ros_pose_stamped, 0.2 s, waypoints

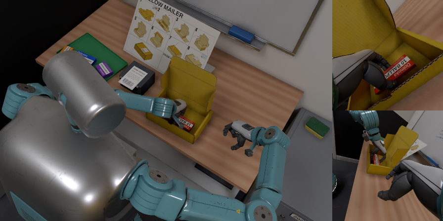R 497 -311 880, -15 21 -97, 52 85 11, 28, tips 15 17 124, 15 77 125, 7 43 74. L 520 -68 784, 0 0 -100, -100 -4 0, 43, tips 15 -18 124, 21 -76 126, 4 -76 125. Base. Camera -170 -417 1991, 48 28 -83, 56 -82 4
right_pose: {position: {x: 0.4972, y: -0.3109, z: 0.8798}, orientation: {x: -0.262, y: -0.956, z: -0.083, w: 0.100}}
right_gripper: {position: 0.0283}
right_thumb: {thumb_x: 0.0149, thumb_y: 0.0168, thumb_z: 0.1244}
right_index: {index_x: 0.0152, index_y: 0.0770, index_z: 0.1253}
right_middle: {middle_x: 0.0066, middle_y: 0.0431, middle_z: 0.0736}
left_pose: {position: {x: 0.5196, y: -0.0679, z: 0.7839}, orientation: {x: 0.720, y: -0.694, z: -0.001, w: 0.000}}
left_gripper: {position: 0.0431}
left_thumb: {thumb_x: 0.0148, thumb_y: -0.0179, thumb_z: 0.1243}
left_index: {index_x: 0.0212, index_y: -0.0758, index_z: 0.1256}
left_middle: {middle_x: 0.0044, middle_y: -0.0762, middle_z: 0.1251}
base: {forward: 0.0000, left: 0.0000, turn_left: 0.000}

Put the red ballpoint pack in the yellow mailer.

right_gripper: {position: 0.0279}
right_thumb: {thumb_x: 0.0150, thumb_y: 0.0169, thumb_z: 0.1244}
right_index: {index_x: 0.0155, index_y: 0.0765, index_z: 0.1254}
right_middle: {middle_x: 0.0066, middle_y: 0.0431, middle_z: 0.0737}
left_pose: {position: {x: 0.5218, y: -0.0677, z: 0.8059}, orientation: {x: 0.721, y: -0.693, z: 0.000, w: 0.000}}
left_gripper: {position: 0.0464}
left_thumb: {thumb_x: 0.0148, thumb_y: -0.0159, thumb_z: 0.1233}
left_index: {index_x: 0.0212, index_y: -0.0773, index_z: 0.1255}
left_middle: {middle_x: 0.0044, middle_y: -0.0778, middle_z: 0.1249}
base: {forward: -0.0001, left: -0.0002, turn_left: 0.000}
